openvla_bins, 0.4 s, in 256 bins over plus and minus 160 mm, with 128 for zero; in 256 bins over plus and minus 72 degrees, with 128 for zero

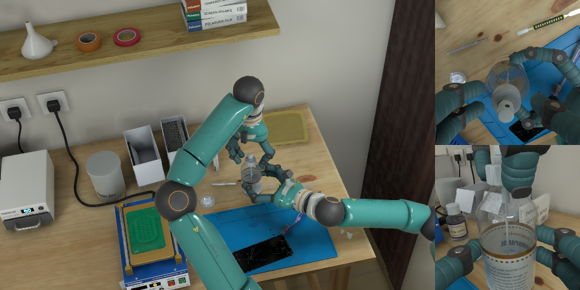R 97 91 1565, -75 -31 59, 63 -60 49, 46, tips 0 -31 145, 12 33 146, -12 32 146. L 86 37 1516, 6 68 73, 91 26 -32, 44, tips 0 31 145, 12 -30 147, -12 -30 147. Camera 1315, -7 -68 -73

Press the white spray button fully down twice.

128 128 128 128 128 128 63 128 128 128 128 128 128 128 128 128 128 128 128 128 128 128 89 128 128 128 128 128 128 128 128 128
